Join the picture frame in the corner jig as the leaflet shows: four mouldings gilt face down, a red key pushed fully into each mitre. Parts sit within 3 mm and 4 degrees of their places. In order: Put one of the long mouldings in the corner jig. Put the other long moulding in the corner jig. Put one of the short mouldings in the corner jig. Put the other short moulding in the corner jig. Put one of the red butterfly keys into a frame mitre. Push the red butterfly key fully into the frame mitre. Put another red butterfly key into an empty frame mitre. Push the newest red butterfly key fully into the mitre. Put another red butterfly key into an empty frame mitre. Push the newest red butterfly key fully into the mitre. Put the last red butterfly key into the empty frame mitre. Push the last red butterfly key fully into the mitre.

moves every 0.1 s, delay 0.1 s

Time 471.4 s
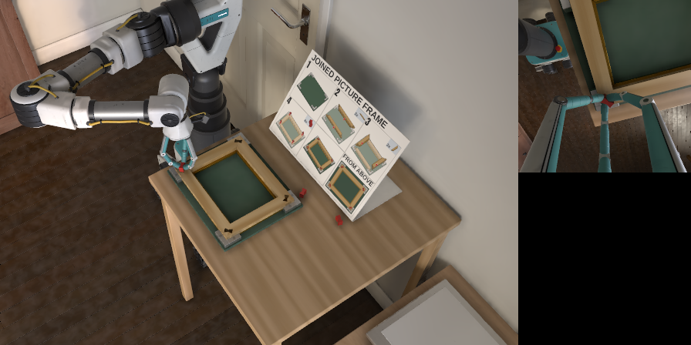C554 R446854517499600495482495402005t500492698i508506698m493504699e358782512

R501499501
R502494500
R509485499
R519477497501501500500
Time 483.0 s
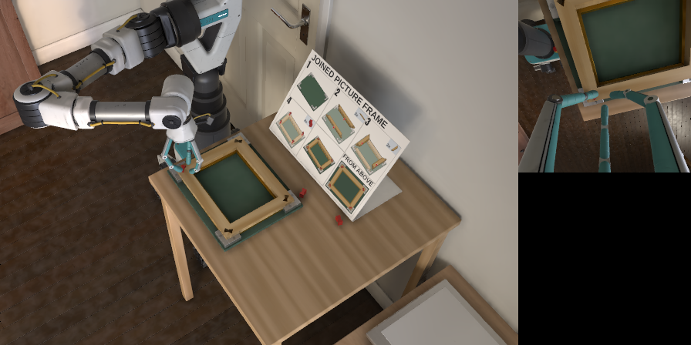C554 R454845507499600496485496401025t500480700i516509699m484509700e367777506

R568495481500492500500e563484468
R571498480500492500500e564485472
R572499479500491499500
R572499479500491499500
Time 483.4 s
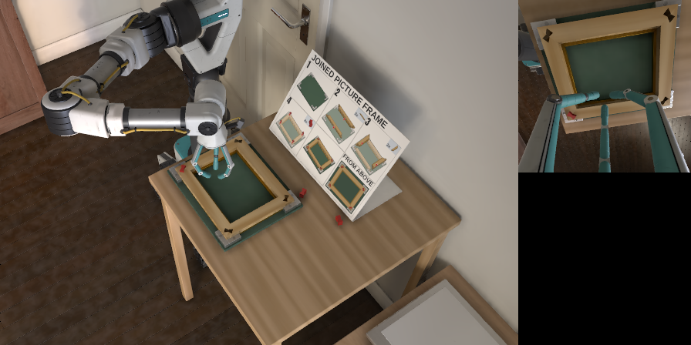C554 R476844501499600496494496400024t500481699i516509699m484509700e389772496

R571499479500491499500
R571499479500492499500
R571499479500492499500
R572499479500492499500
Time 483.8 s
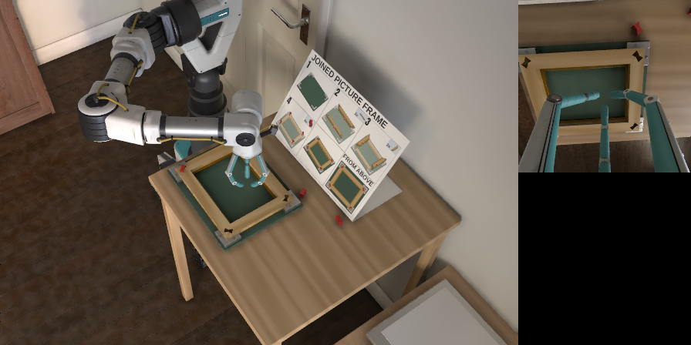C554 R500844493500600497504497400024t500481699i516509699m484509700e412771492

R572499479500492499500e566501499
R572499479500491499500e567502503
R571499479500491499500e569503507
R571498479500491499500e570504512
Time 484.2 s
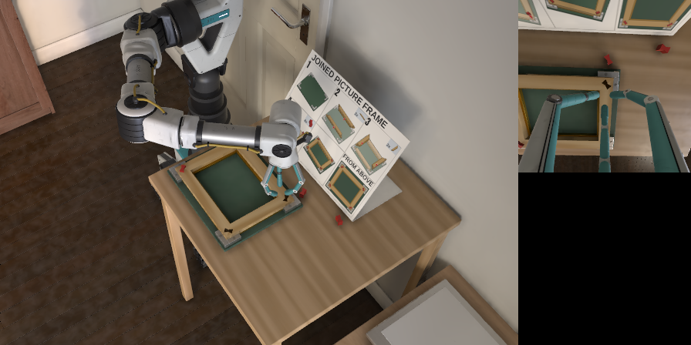C554 R523845486500600499513499401024t500481699i516509699m484509700e435772492

R571499479500492500500
R571499479500492500500
R566502480500493500500
R559506483500493499500
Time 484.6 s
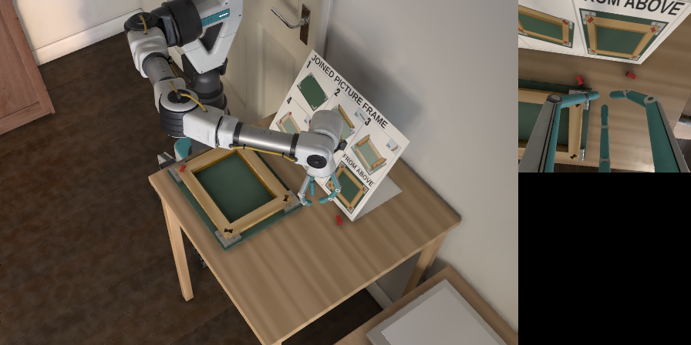C554 R547845479499600500522500403024t500481699i516509699m484509700e460774500

R545513487500495499500
R529519492
R515521496499498500500
R506516499
